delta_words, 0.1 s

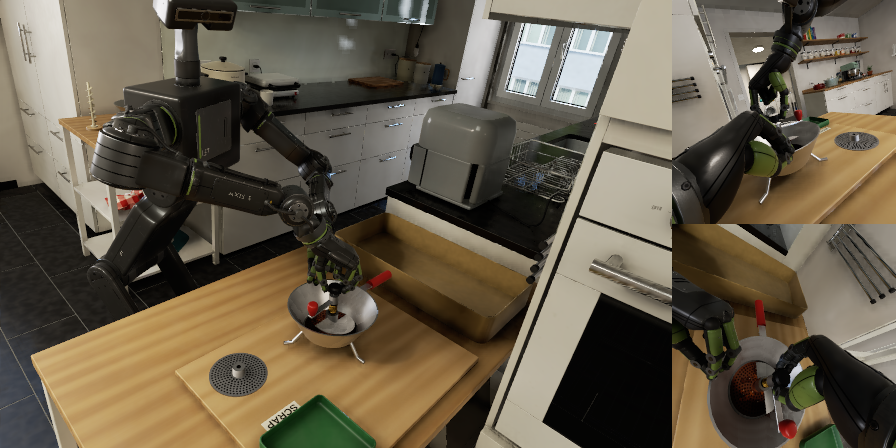R 55 550 791, -1 100 -1, 98 2 22, 23, tips 14 29 124, 24 66 125, 6 67 125, -10 42 56, -22 41 51. L 7 597 878, -18 69 -70, -42 59 69, 0, tips 15 -43 123, 23 -50 124, 6 -53 124, -10 -43 56, -22 -42 51. Base. Camera 1527, 5 45 89, 99 -10 0

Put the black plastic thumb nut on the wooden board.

R right 1 down 1 near 1 tipaway 1 ccw 16 close 15t502518495i499491497m500490497r500501499l500501500 L right 1 down 3 tipaway 0t502472485i498507497m498521485r500500500l501501501 B500500500
